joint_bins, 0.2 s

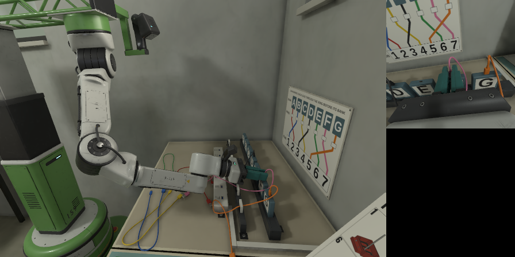R joints 76 53 -118 83 -64 -27 -56, 927 -132 118, 97 1 -22, 1 -100 0, 10. Torso joints 505. Base. Camera 751 -680 514, -10 93 -36, 99 9 -6

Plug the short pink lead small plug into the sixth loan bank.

128 127 128 127 126 128 129 0 128 128 128 128
